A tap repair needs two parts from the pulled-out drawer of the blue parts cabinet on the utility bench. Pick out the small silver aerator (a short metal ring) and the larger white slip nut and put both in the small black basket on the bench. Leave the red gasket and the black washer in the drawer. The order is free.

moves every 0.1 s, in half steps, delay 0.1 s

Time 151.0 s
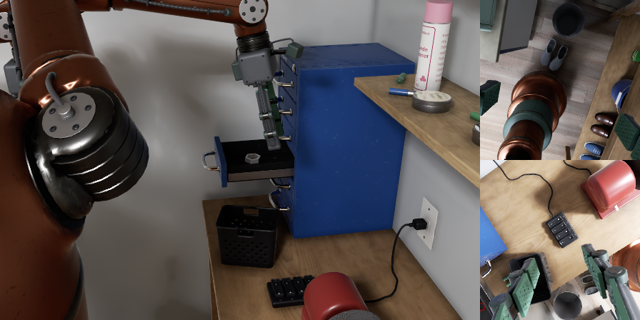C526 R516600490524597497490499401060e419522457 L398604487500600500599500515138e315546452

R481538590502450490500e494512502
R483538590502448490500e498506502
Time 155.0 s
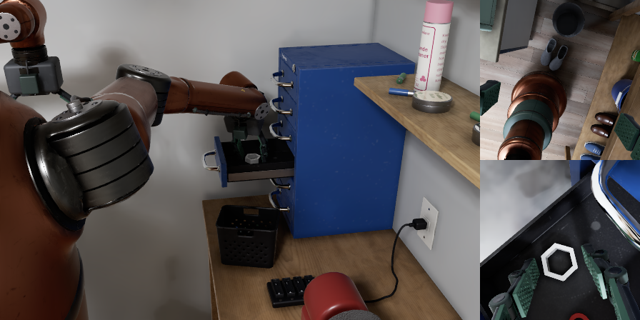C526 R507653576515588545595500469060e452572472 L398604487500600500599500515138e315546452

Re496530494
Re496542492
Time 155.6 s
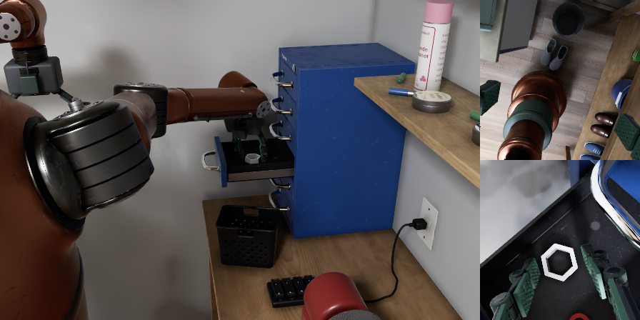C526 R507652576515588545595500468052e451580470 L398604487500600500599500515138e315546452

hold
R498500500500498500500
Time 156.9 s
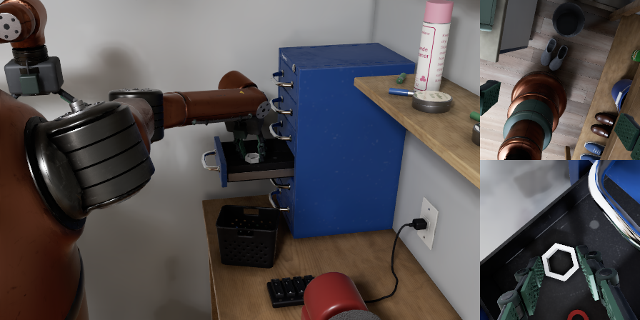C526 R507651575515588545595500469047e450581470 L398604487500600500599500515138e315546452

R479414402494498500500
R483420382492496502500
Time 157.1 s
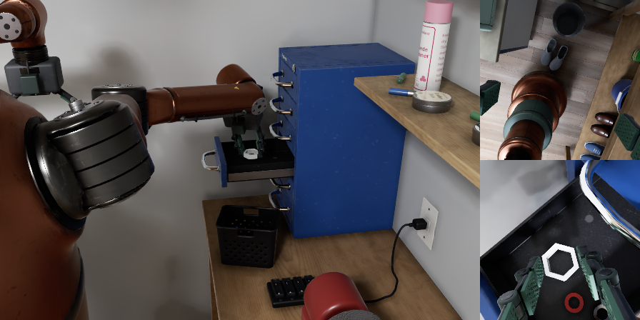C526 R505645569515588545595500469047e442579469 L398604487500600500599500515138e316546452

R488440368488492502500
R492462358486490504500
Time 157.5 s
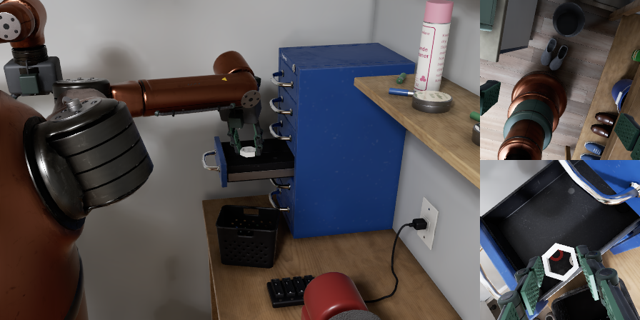C526 R503635546512590541596500473047e424575465 L398604487500600500599500515138e316546452

R494538358484490502500e458532475
R494562366484488502500e468530478
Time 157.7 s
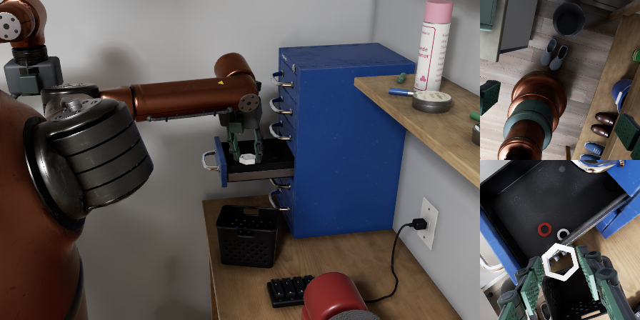C526 R503637535510592538597499476047e420578463 L397604487500600500599500515138e316546452

R495586380484488502500
R497604396484490502500
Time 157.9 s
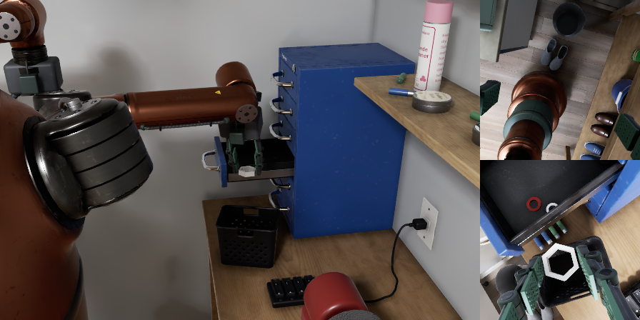C526 R503641528509593536598499478047e419579462 L397604487500600500599500515138e316546452

R499612420486492502500
R501608446490492502500
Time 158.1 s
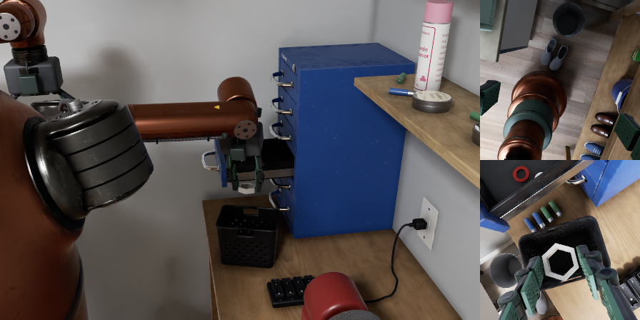C526 R502649519507594532598499481047e417583460 L398604487500600500599500515138e315546452

R502584468492494502500
R502552484
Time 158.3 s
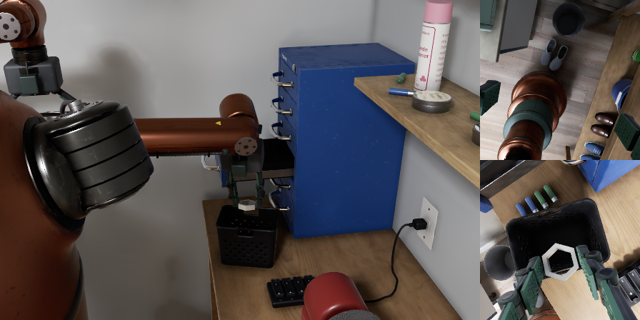C526 R502657515506595529599499483047e417588458 L398604487500600500599500515138e315546452

hold
hold
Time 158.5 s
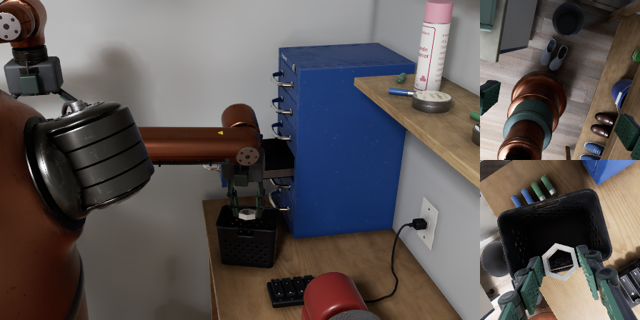C526 R502662514505596528599499484047e418591458 L398604487500600500599500515138e315546452

hold
hold
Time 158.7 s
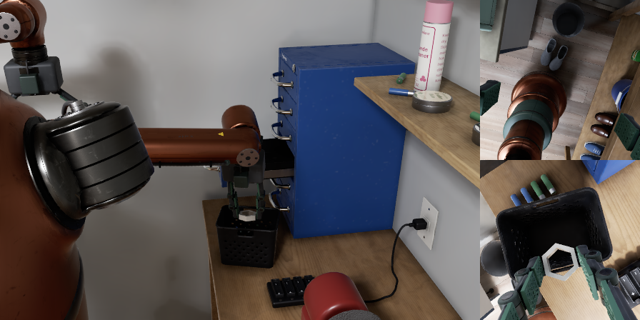C526 R502662514505596528599499484047e418591458 L398604487500600500599500515138e315546452

R502516518
R504538538502500498500e520510506
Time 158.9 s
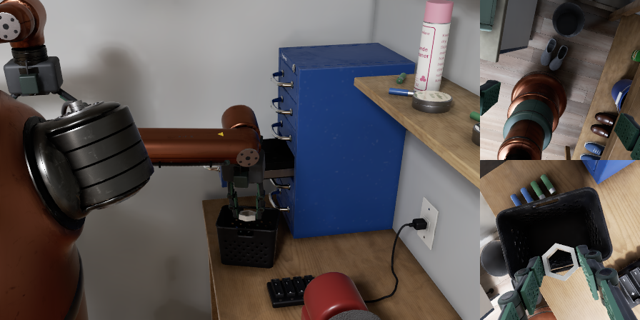C526 R502662514505596528599499484047e418591458 L398604487500600500599500515138e315546452

R509574550e534526506
R511604552e542542501
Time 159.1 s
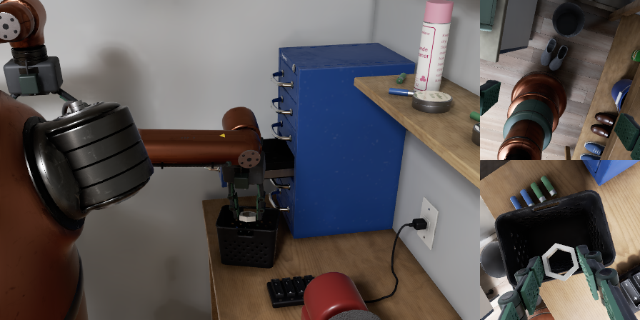C526 R503667518505596528599499484047e421593458 L397604487500600500599500515138e315546452

R512622538e544554495
R510626524
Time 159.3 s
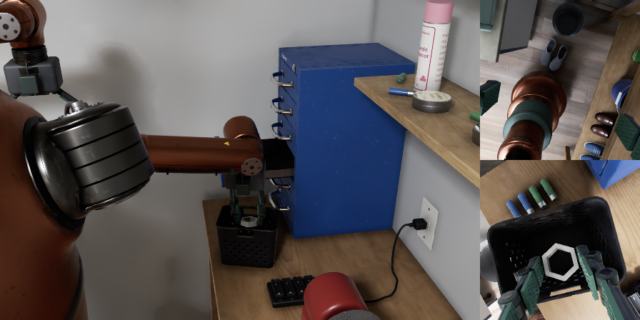C526 R504676522506596528599499484047e425596459 L398604487500600500599500515138e315546452

R508614514
R506598508
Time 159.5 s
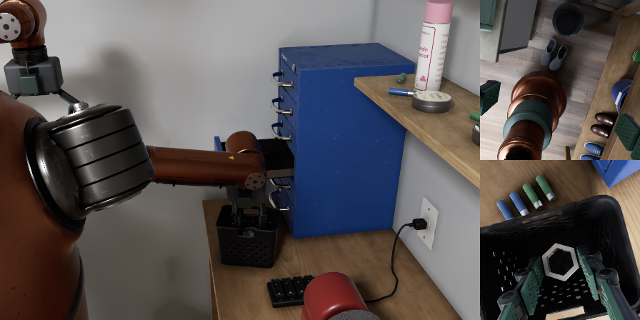C526 R505683523506596528599499484047e426599458 L398604487500600500599500515138e315546452

R502576506
R502556506
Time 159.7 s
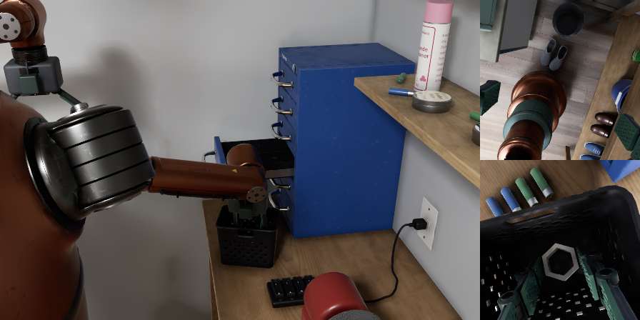C526 R505691524506596528599499484047e429603457 L398604487500600500599500515138e315546452

R500534504
R500516502502500500510
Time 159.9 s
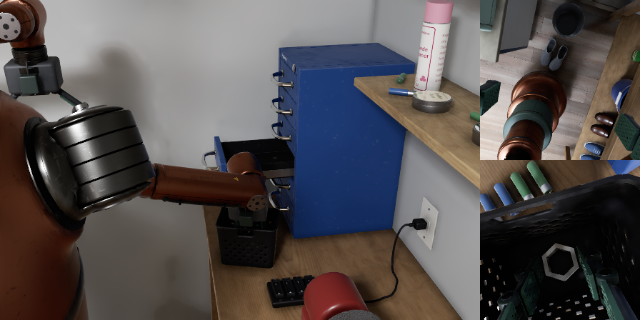C526 R505696524506596528599499484047e431606456 L398604487500600500599500515138e315546452

R500506500502500500508
hold
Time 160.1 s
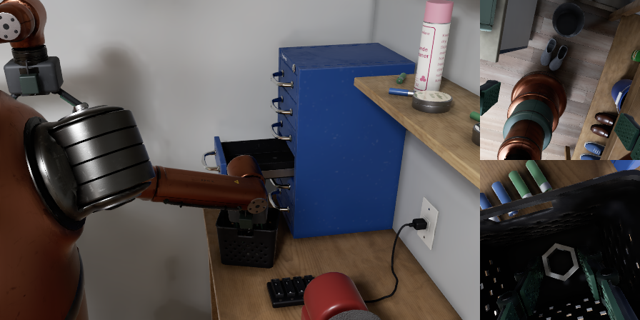C526 R505697525506596529599499484050e432607456 L398604487500600500599500515138e315546452

hold
hold
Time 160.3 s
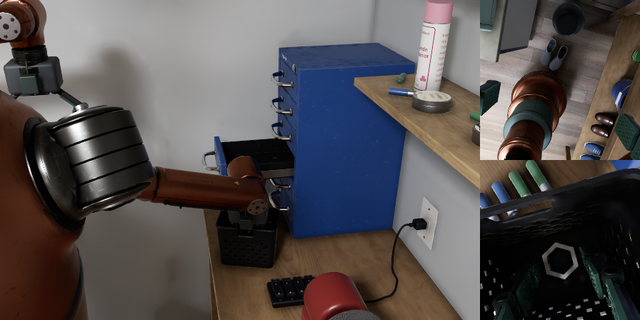C526 R505697525506595529599499484055e432607456 L398604487500600500599500515138e315546452

hold
R498476496
R498448494
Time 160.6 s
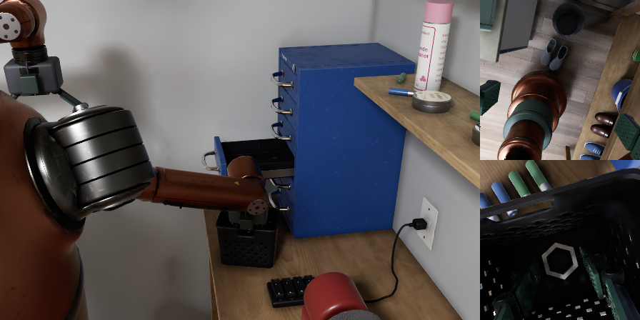C526 R505697524506595529599499484055e432607456 L398604487500600500599500515138e315546452

R498412496496498500500e476452516
R500388498490494498500e480438524
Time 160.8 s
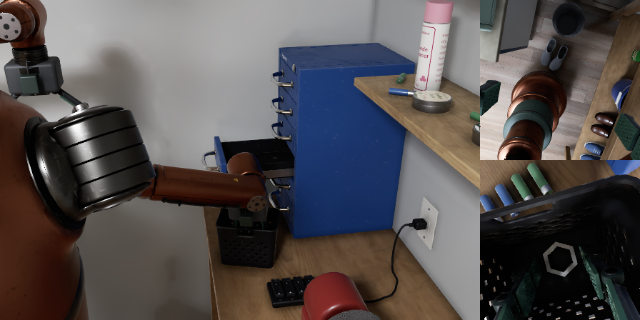C526 R505691524506595529599499484055e430605456 L398604487500600500599500515138e315546452

R502372506484488498500e490426532
R504364510478482496480e504426536
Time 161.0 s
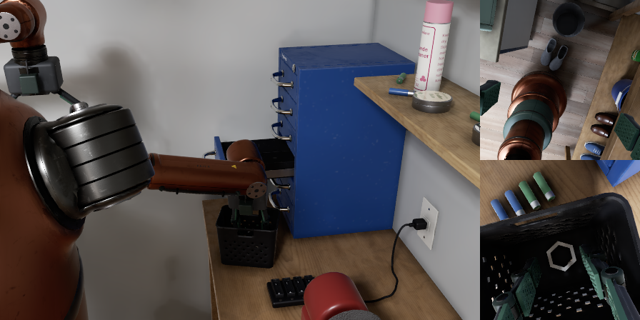C526 R505682524506596526599498487055e428599459 L397604487500600500599500515138e315546452

R508362520474478496500e516422538
R510362526472478494500
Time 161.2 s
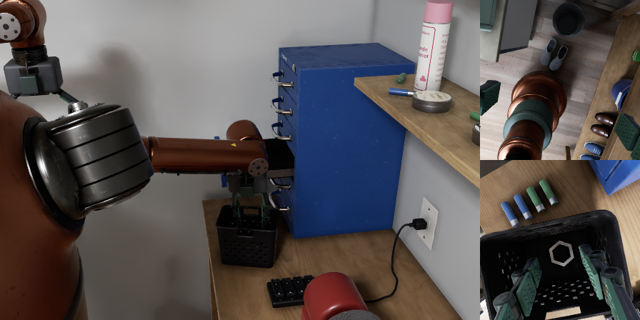C526 R505674525506597522600496491051e428596460 L398604487500600500599500515138e315546452

R510364536470476492500
R511366544472476492500
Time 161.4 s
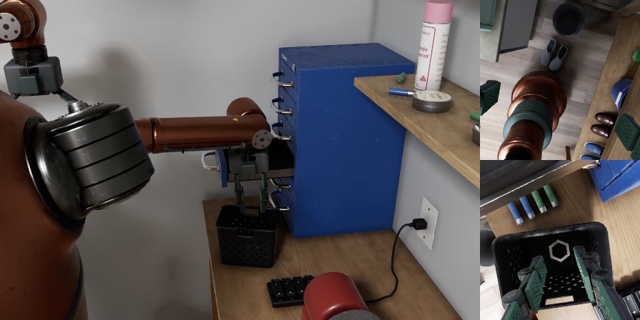C526 R506661528506599514600494499035e431587465 L398604487500600500599500515138e315546452

R509372556474478490500
R507380566476480492500
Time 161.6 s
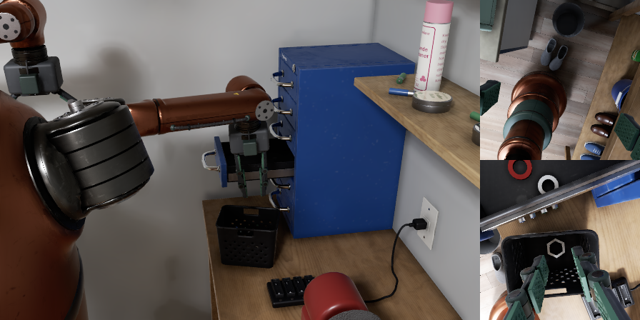C526 R507650532508599507599492506035e435581467 L398604487500600500599500515138e315546452

R503398584482486492500
R499418598490490496500
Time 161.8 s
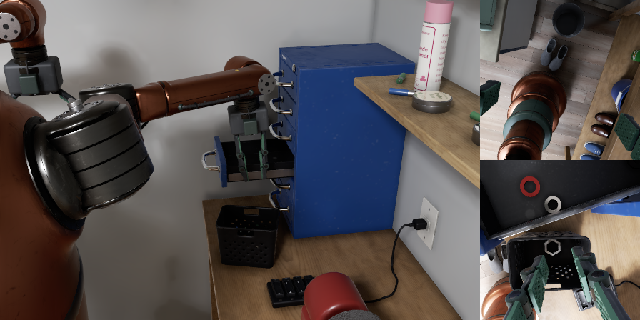C526 R507642538510599501599490512035e442576470 L398604487500600500599500515138e315546452

R495454598
R493484586500498500500
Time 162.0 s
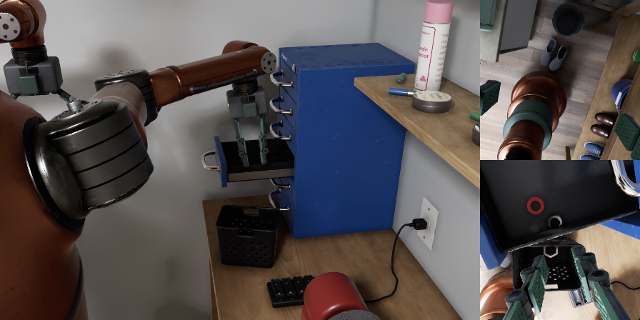C526 R507636546511599499598489514035e451571472 L397604487500600500599500515138e315546452

R495504556
R496508530
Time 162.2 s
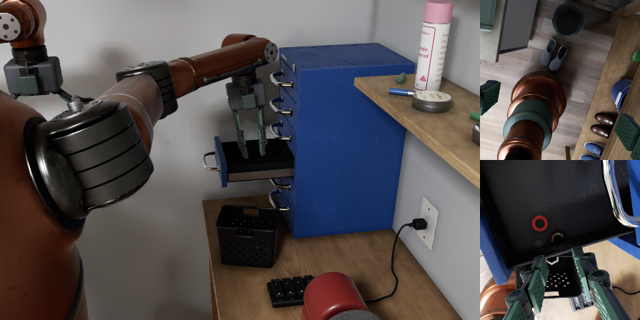C526 R507636551511599498598489514035e456570472 L398604487500600500599500515138e315546452

hold
hold
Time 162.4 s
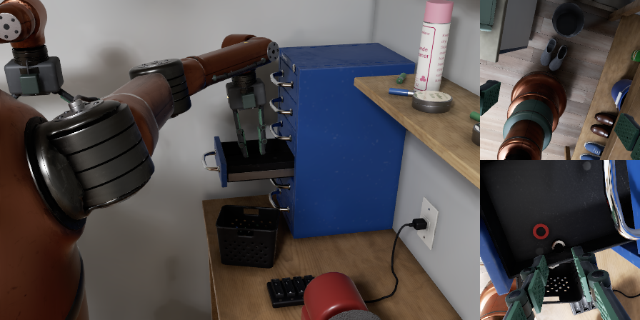C526 R507637553511599498598489514035e462569472 L398604487500600500599500515138e315546452

hold
hold
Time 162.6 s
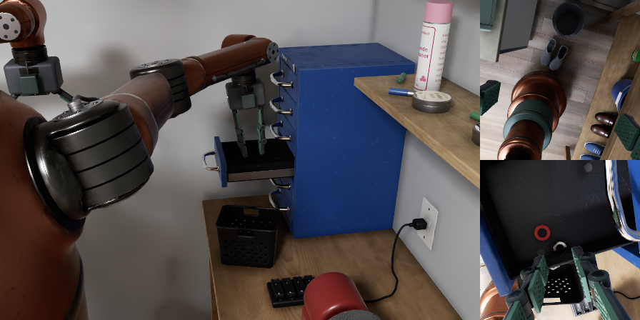C526 R507637553511599499598489514035e462569472 L397604487500600500599500515138e315546452

R504524500
R506548500500498500500
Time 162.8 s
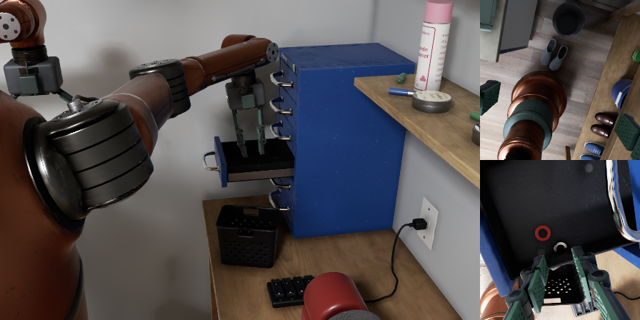C526 R507637553511599499598489514035e462569472 L398604487500600500599500515138e315546452

R508572500
R508578500
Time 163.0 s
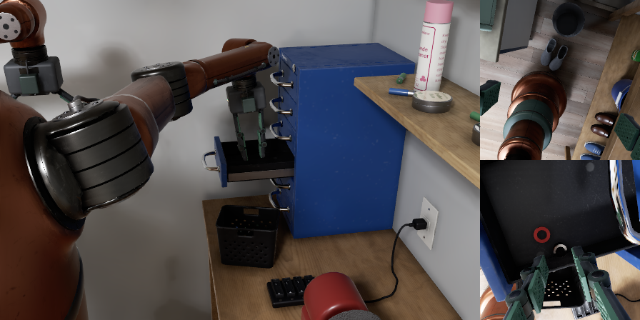C526 R507641553511599499598489514035e463570472 L398604487500600500599500515138e315546452

R508568500
R504554500
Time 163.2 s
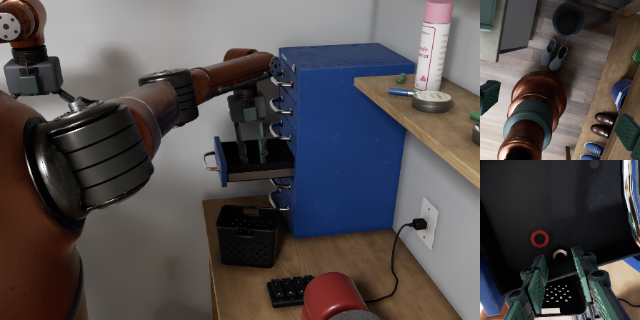C526 R508647553511599499598489515035e466573472 L398604487500600500599500515138e315546452

R502530500
R500516500
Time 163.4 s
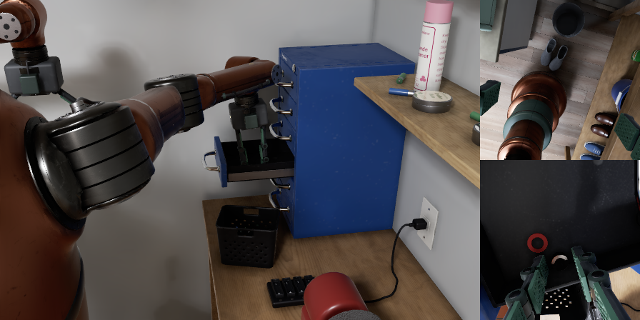C526 R508652553511599499598489515035e469576471 L398604487500600500599500515138e315546452

hold
hold
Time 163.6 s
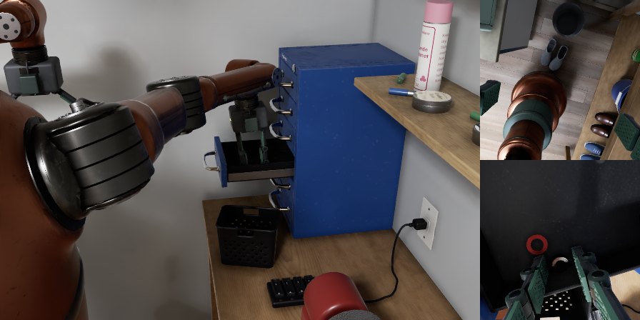C526 R508653553511599499598489515035e469576471 L398604487500600500599500515138e315546452

hold
hold
R500498498500500500480
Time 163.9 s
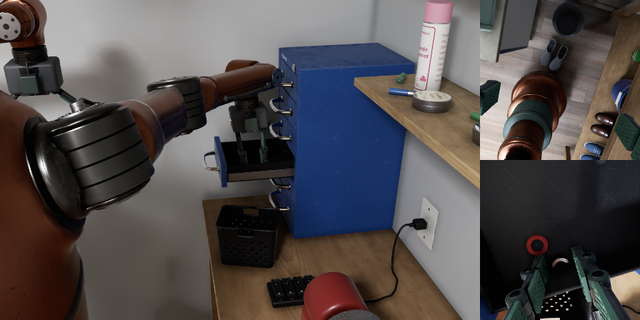C526 R508653554511599499598489515035e469577471 L398604487500600500599500515138e315546452

hold
R500500500
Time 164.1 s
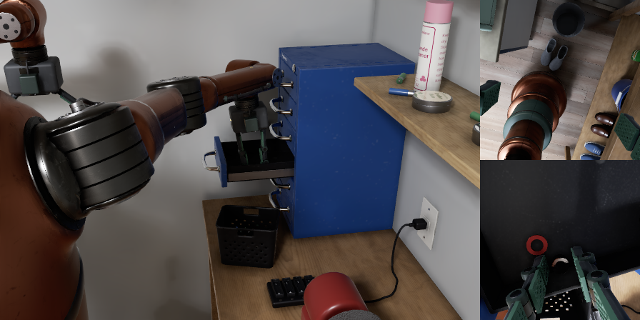C526 R509653553511599499598489515031e469577471 L398604487500600500599500515138e315546452

hold
hold
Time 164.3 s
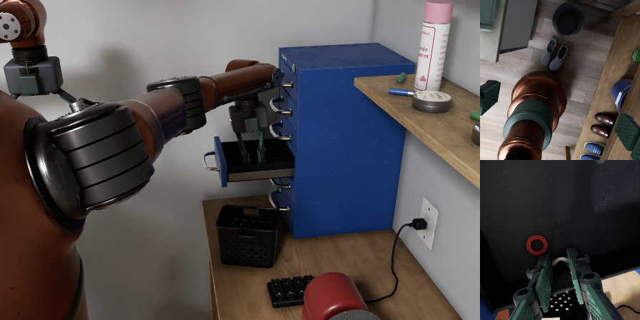C526 R508653554511599499598489515021e470576471 L398604487500600500599500515138e315546452

hold
hold
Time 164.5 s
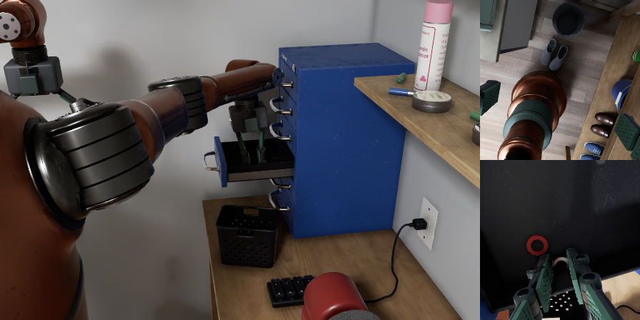C526 R508653554511599499598489515021e470576471 L398604487500600500599500515138e315546452

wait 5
R498486500
R494464504
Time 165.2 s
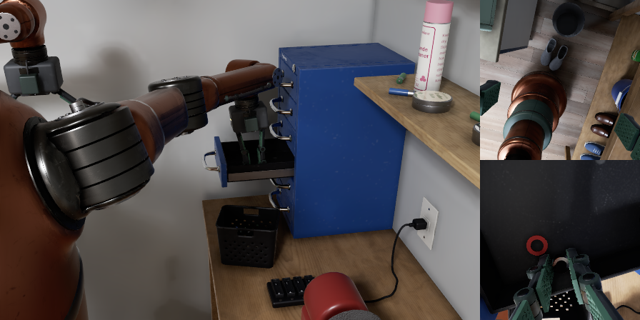C526 R509653554511599499598489515021e470576471 L398604487500600500599500515138e315546452

R490432504500496502500
R486406500502490502500
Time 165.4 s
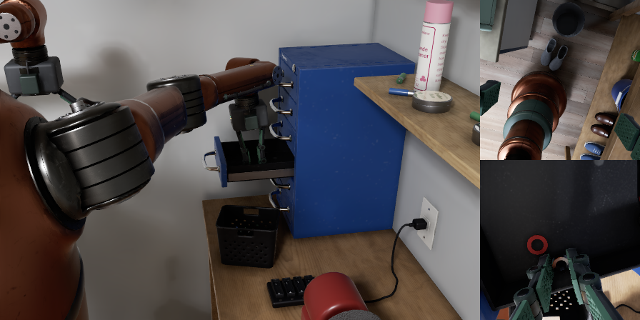C526 R508650554511599499598489515021e469576471 L398604487500600500599500515138e315546452

R484398486502478502500
R480406470502466502500
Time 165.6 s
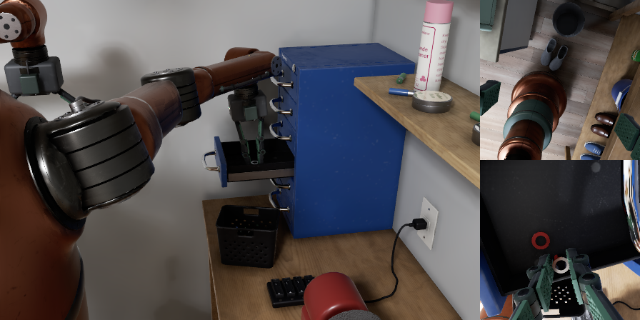C526 R507643554510600500598490517021e467573472 L398604487500600500599500515138e315546452

R479430452502456502500
R479456438502452504500
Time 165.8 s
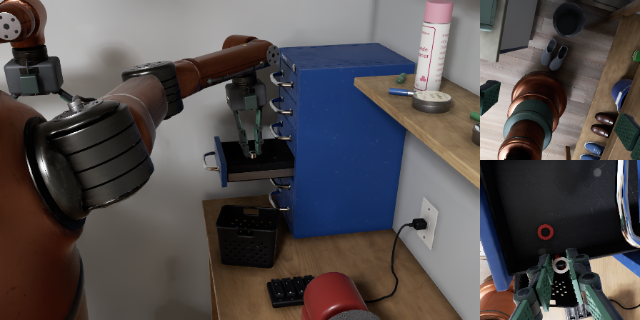C526 R506636552509600502596491526021e458570472 L398604487500600500599500515138e316546452

R481482430502450504500
R483500428502450504500
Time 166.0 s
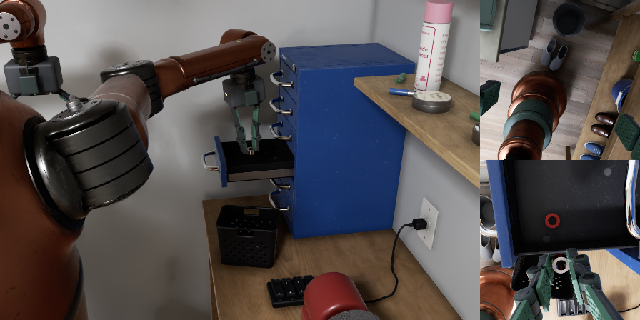C526 R504632547508600505592491538021e449570472 L397604487500600500599500515138e316546452

R485516430502450504500
R487528434502450506500
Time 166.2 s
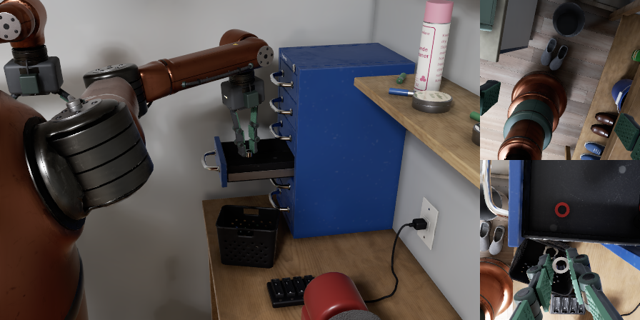C526 R503632541505600507584492553021e438572470 L398604487500600500599500515138e316546452

R487536438500450506500
R489542444500448506500
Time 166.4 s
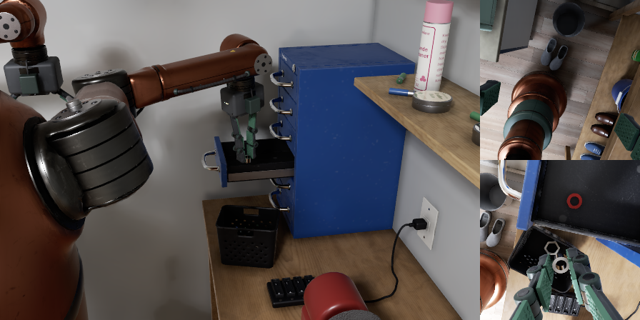C526 R502635536503600509576492564021e435574469 L397604487500600500599500515138e316546452

R489548450500448506500
R489554456500448506500
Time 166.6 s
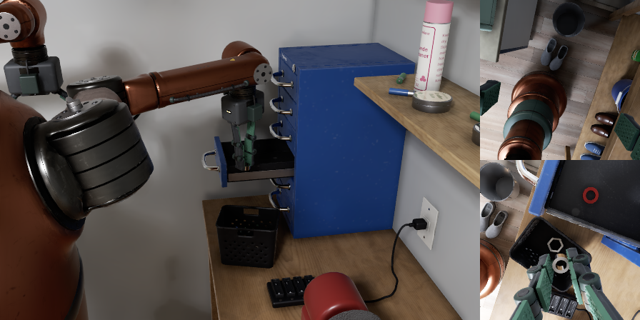C526 R501638532500600509567493574021e433577468 L398604487500600500599500515138e316546452

R490560462500450508500
R490566468500450508500
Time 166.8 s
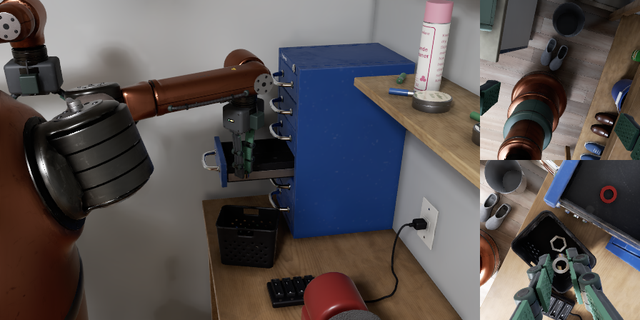C526 R500643528497600509556495583021e432580467 L398604487500600500599500515138e315546452

R492570474500450508500e508532494
R490576480500450506500e512538494
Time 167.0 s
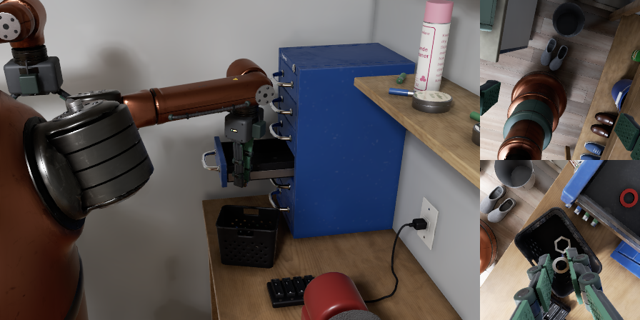C526 R499648526494599508544496590021e432583466 L398604487500600500599500515138e315546452

R490578486500450506500
R490578492500452506500
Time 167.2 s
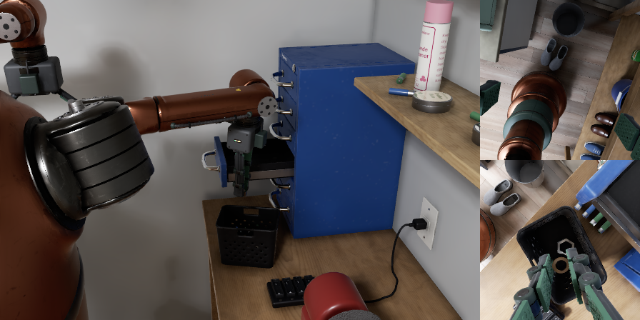C526 R498654525491599507532496595021e433585466 L398604487500600500599500515138e315546452

R490566496500462506500
R494542498
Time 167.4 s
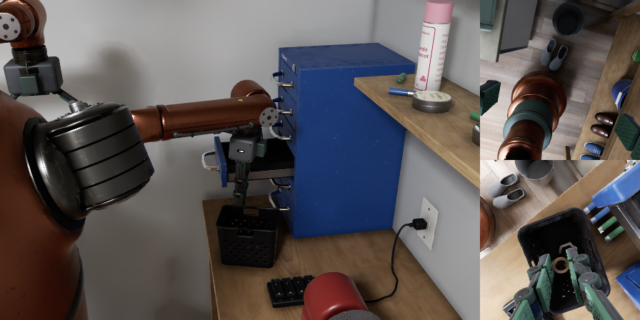C526 R498661525488599505520497598021e435589465 L397604487500600500599500515138e315546452

hold
R498504498500496500500
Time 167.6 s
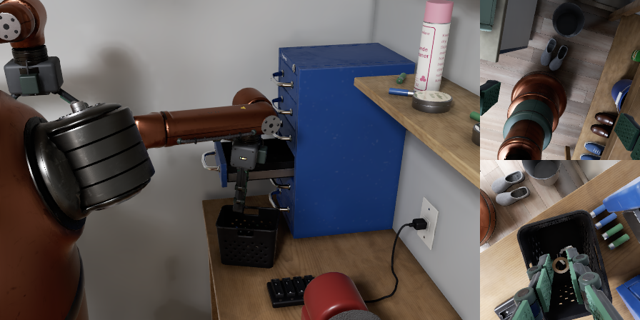C526 R497663525487599505516497599021e436590465 L398604487500600500599500515138e315546452

hold
hold
